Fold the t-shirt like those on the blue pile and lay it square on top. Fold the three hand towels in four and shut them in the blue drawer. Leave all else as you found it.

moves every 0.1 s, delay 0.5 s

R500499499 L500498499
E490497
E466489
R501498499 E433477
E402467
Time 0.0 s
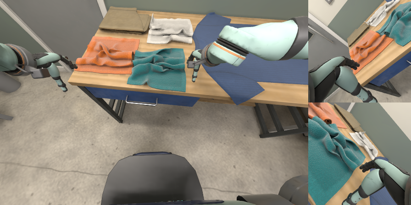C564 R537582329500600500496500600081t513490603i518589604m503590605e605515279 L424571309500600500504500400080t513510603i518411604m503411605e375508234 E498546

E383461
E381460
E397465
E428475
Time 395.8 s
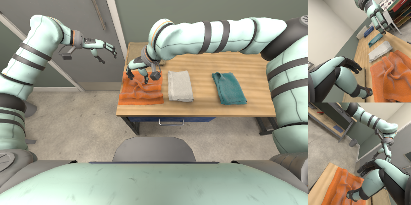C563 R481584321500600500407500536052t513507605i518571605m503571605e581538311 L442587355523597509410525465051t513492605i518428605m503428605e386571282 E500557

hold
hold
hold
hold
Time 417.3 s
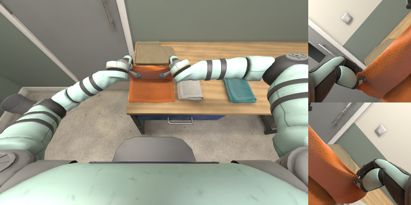C563 R521607359500593537500463593000t514537602i518550605m503548604e591555304 L465607359500593538500538407000t515463602i518451605m506452604e400589287 E500557

R500518481502500500500e498516495 L500519482502500500500
R500518483502500500500e498515495 L500518483502500500500
R500517485502500500500e498516495 L500517485502500500500
R500515486502500499500e498515495 L500515487502500500500
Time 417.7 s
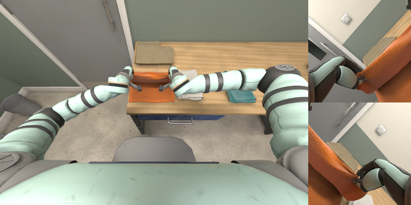C563 R520615350499592540500460592000t514537602i518550605m503548604e592563302 L465615350500592540500540408000t515463602i518451605m506452604e398594280 E500557

R501513489503500499500e498513495 L500513488502500500500
R500512490e498511495 L500512490502500500500
R500510491502500500500e498510496 L500510492502500500500
R500508492i498474487e499508497 L499508492502500500500
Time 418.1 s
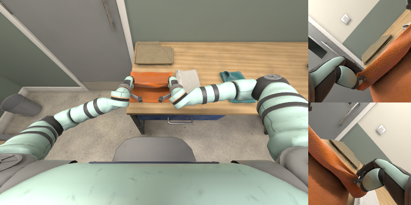C563 R520624343499590543500457590000t514537602i518550605m503548604e592571299 L465624343500590543500543410000t515463602i518451605m506452604e397598273 E500557

R500507494502500500500e499507497 L500507493502500500500
R501505495t505531480e499505497 L500505495
R501502497t505532479m501489494e499502499
R500500498
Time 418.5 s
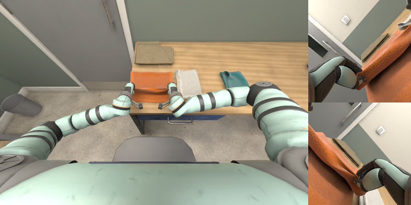C563 R520630338500589546500454589000t514537602i518550605m503548604e591577297 L465630338500589546500546411000t515463602i518451605m506452604e396601268 E500557

hold
hold
L500499499
hold
